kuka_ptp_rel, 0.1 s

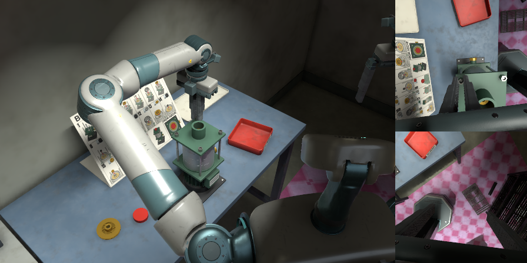R joints 147 55 -114 107 -53 104 -130, 455 -345 419, 1 0 -100, 0 -100 0, 128. L joints 121 34 -110 96 -65 86 12, 605 189 270, 0 0 -100, -70 -72 0, 12. Torso joints 618. Base. Camera -313 318 1088, 71 -10 -69, -14 -99 0

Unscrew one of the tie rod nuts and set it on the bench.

R: PTP_REL {A1 -0.03, A2 0.05, A3 -0.02, A4 0.08, A5 -0.05, A6 -0.06, A7 0.01}
L: PTP_REL {A1 1.07, A2 -0.47, A3 -1.82, A4 0.01, A5 0.97, A6 -1.18, A7 12.30}
L: GRIP(0.1)
